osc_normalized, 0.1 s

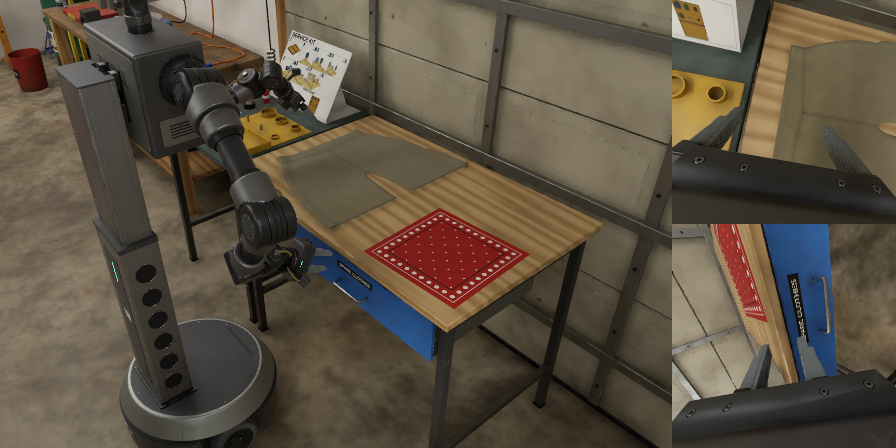R 280 -439 190, 88 1 -47, -47 -1 -88, 37. L 657 192 311, 57 -1 -82, -2 -100 0, 110. Base. Camera -484 -1535 1226, 49 66 -56, 79 -61 -3

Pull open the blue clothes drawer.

[0.000, 0.000, -0.064, 0.000, 0.000, 0.000, 0.33, 0.000, 0.000, 0.000, 0.000, 0.000, 0.000, -1.00, 0.000, 0.000, 0.000]
